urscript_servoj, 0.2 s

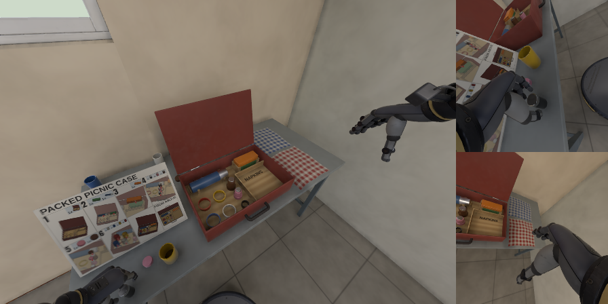R joints 40 71 2 116 75 -102 24, 448 -414 469, 0 0 -100, 100 0 0, 96, tips 15 -12 123, 21 106 124, 4 106 125, -13 107 122, -28 104 102. L joints 65 94 -137 124 -52 -15 103, 223 336 50, 0 0 -100, -81 59 0, 31, tips 15 -15 124, 14 -79 125, 6 -43 74, -10 -40 66, -21 -39 59. Torso joints 813. Base. Head -3 42. Camera 133 -4 732, 75 -4 -67, -5 -100 0
servoj([0.6896, 1.2423, 0.0344, 2.0256, 1.3055, -1.7811, 0.4272]) # right
rq_move(0) # right
set_thumb([0.015, -0.012, 0.123]) # right
set_index([0.021, 0.106, 0.124]) # right
set_middle([0.004, 0.106, 0.125]) # right
set_ring([-0.013, 0.107, 0.122]) # right
set_little([-0.028, 0.104, 0.102]) # right
servoj([1.1380, 1.6389, -2.3976, 2.1644, -0.9065, -0.2584, 1.7997]) # left
rq_move(172) # left
set_thumb([0.015, -0.015, 0.124]) # left
set_index([0.014, -0.079, 0.125]) # left
set_middle([0.006, -0.043, 0.074]) # left
set_ring([-0.010, -0.040, 0.066]) # left
set_little([-0.021, -0.039, 0.059]) # left
set_torso([0.813])
set_base([0.000, 0.000, 0.0000])
set_head([-0.0483, 0.7286])

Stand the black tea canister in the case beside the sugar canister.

servoj([0.6875, 1.2428, 0.0367, 2.0260, 1.3061, -1.7809, 0.4270]) # right
servoj([1.1366, 1.6390, -2.3967, 2.1651, -0.9045, -0.2590, 1.7969]) # left
rq_move(174) # left
set_thumb([0.015, -0.017, 0.124]) # left
set_index([0.014, -0.077, 0.125]) # left
set_ring([-0.010, -0.040, 0.065]) # left
set_base([0.000, 0.000, -0.0004])
